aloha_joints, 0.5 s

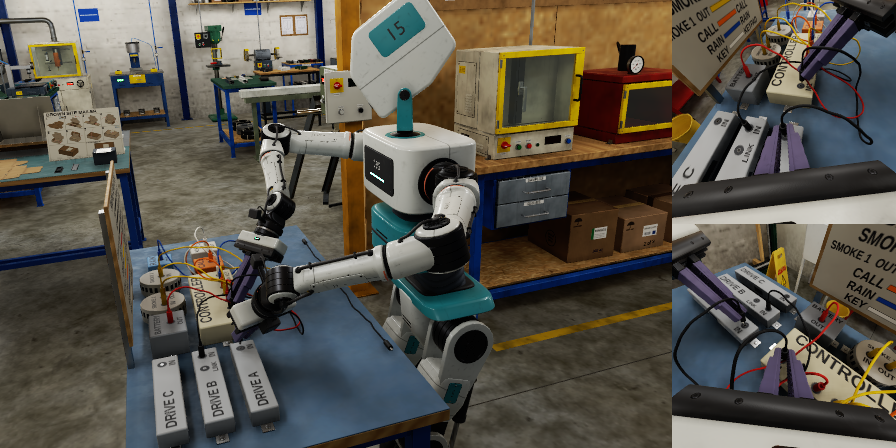R joints 100 15 -114 102 47 -44 76, 549 76 92, 57 42 -71, 59 -81 0, 12. L joints 88 61 -103 86 131 -46 -63, 559 226 77, 27 -66 -70, -92 -38 0, 12. Torso joints 382. Base. Camera 659 1348 720, -26 -90 -34, -95 29 -4
[1.537, 1.060, -1.800, 1.502, 2.289, -0.810, -1.107, 0.09, 1.742, 0.266, -1.995, 1.777, 0.823, -0.769, 1.331, 0.09, 0.382, 0.000, 0.000, 0.000]

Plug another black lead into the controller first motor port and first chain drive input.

[1.507, 1.054, -1.794, 1.489, 2.293, -0.797, -1.130, 0.00, 1.712, 0.261, -1.999, 1.762, 0.791, -0.764, 1.339, 0.00, 0.382, 0.000, 0.000, 0.000]
